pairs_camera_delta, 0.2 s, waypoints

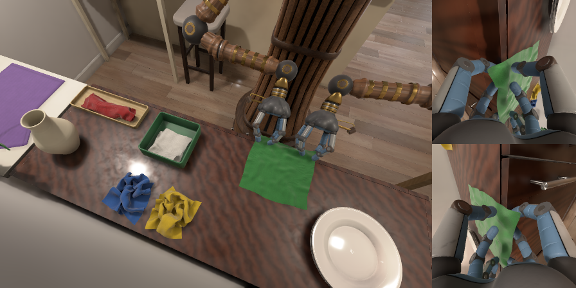R 203 -18 850, -26 95 19, 80 10 59, 45, tips 0 -34 176, 32 2 176, 0 31 175, -32 0 175. L 371 39 823, -35 92 20, 47 36 -80, 46, tips 0 34 176, 32 0 176, 0 -32 175, -32 0 175. Base. Camera 745, 2 -47 -88

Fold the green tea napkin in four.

R: position x=-1 y=-3 z=-1 rotation rx=-0.5 ry=-0.1 rz=+0.0 grip=-3 thumb thumb_x=+0 thumb_y=+2 thumb_z=+0 index index_x=-3 index_y=-1 index_z=-1 middle middle_x=+0 middle_y=-3 middle_z=+0 ring ring_x=+2 ring_y=+0 ring_z=+0 | L: position x=+3 y=-2 z=+0 rotation rx=-0.3 ry=-0.1 rz=+0.1 grip=+4 thumb thumb_x=+0 thumb_y=+0 thumb_z=+3 index index_x=+1 index_y=+0 index_z=+4 middle middle_x=+0 middle_y=-2 middle_z=+4 ring ring_x=-2 ring_y=+0 ring_z=+4 | base forward=+0 left=+0 turn_left=+0.0
